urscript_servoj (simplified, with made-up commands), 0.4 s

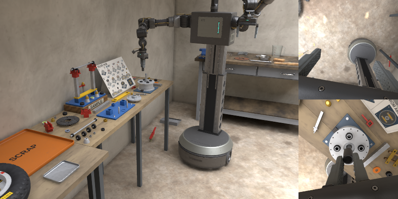R joints 83 65 -97 99 -77 -5 149, 454 -478 224, 0 0 -100, -43 -90 0, 20. L joints -27 139 39 112 -72 39 146, 449 374 541, 0 0 -100, 0 -100 0, 110. Torso joints 906. Base. Camera 2436 778 785, -80 -48 -35, -51 86 0
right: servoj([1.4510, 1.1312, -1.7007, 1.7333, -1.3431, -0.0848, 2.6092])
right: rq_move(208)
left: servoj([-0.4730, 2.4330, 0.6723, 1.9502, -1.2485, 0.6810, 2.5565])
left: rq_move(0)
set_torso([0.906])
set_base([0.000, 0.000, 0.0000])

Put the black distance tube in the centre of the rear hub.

right: servoj([1.4665, 1.1480, -1.7994, 1.8346, -1.2688, -0.1211, 2.5624])
right: rq_move(255)
left: servoj([-0.4734, 2.4351, 0.6722, 1.9467, -1.2492, 0.6831, 2.5542])
set_torso([0.905])
set_base([0.000, 0.000, -0.0003])
